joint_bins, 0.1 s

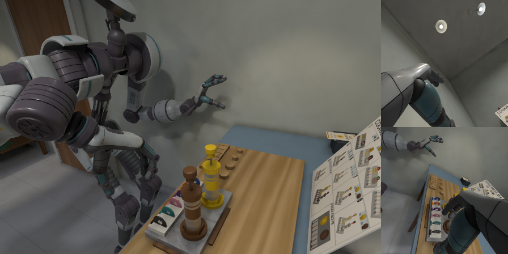R joints 139 94 -109 122 116 -63 -46, 513 -393 218, 0 1 -100, 37 93 1, 76, tips 21 10 153, 34 106 155, 9 106 155. L joints -9 13 17 141 12 21 5, 477 313 249, 100 -1 -2, -1 9 -100, 119, tips 21 14 152, 30 -130 154, 6 -130 154. Torso joints 419. Base. Camera 876 -690 543, -47 79 -40, 87 49 -5

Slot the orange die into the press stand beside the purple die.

128 135 134 126 127 122 129 172 128 128 128 128 128 128 128 128 128 128 128 128 128 128 128 128 255 128 128 128 128 128 128 128 128 128 128 128 128 128
